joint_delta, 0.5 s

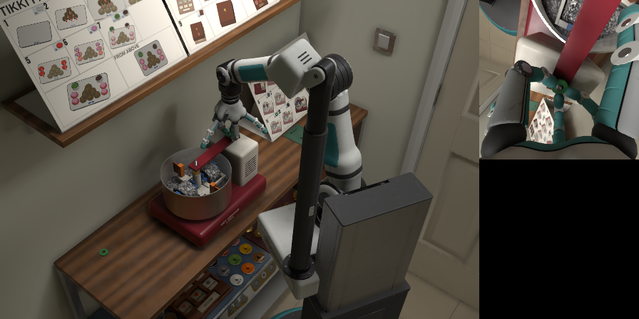R joints -21 10 110 0 60 22, 501 171 1092, 0 1 -100, 100 -2 0, 21, tips 0 -19 132, 108 -35 133, 12 15 132, -11 14 132, -111 -36 130. Torso joints 701. Base. Camera -832 675 2286, 68 -28 -68, -37 -93 0

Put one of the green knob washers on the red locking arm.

R500507506500487500485t500503498i500500500m498498498r502497498l500500500
